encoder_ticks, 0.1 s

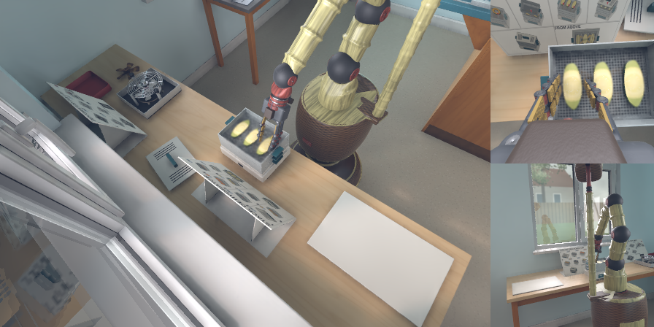R joints 2 -24 35 122 10 23 -18, 473 7 899, 42 6 -91, 14 -99 0, 52. Torso joints 55. Base. Camera 851 485 1780, -25 -45 -86, -76 64 -11
2067,1778,2443,3434,2166,2307,1841,52,55,0,0,2048

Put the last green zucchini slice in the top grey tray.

2075,1773,2398,3408,2143,2390,1872,42,55,0,0,2048
